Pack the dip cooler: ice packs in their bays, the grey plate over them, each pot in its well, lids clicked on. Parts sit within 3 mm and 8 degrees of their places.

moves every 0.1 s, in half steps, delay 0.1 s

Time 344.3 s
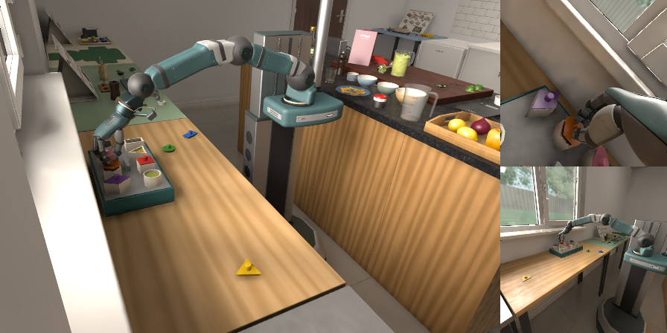C529 R403633493497600499420497439008t515534625i524557626m506558625e495564566

R500502500500502497500
R498506501499504496500
R498510501499504496500
R498510501
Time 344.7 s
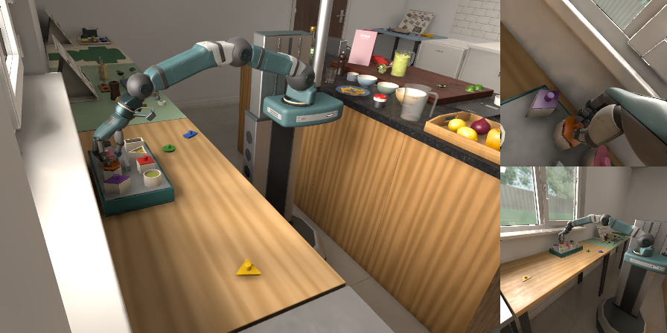C529 R403634493499600498419498441008t515534624i524557626m506558625e494565566

R500514500
R500516500
R500518500
R500522500t501506499i499497499
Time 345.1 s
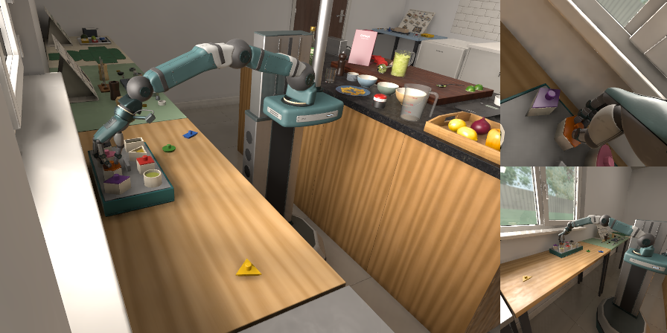C529 R403636493499600498419498441008t515534624i524556626m506558625e494567566

R500522500t501507498m500496498
Rt501508498i499496499
hold
R500520500i499496498m500496499
R500510500
R500500500
R500492500
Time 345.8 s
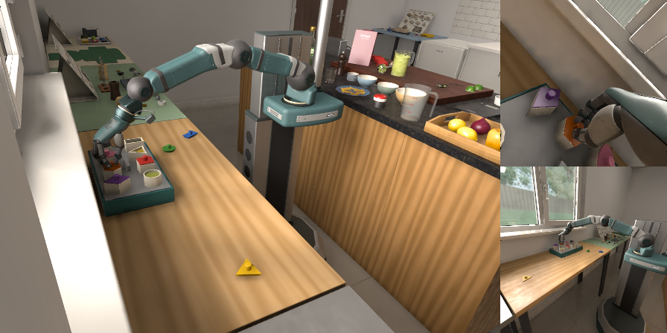C529 R403636493499600498419498441008t515535624i524557625m507558625e494567565

R501484502
R501484502t501505499i499497500m500497499
hold
Ri499497499
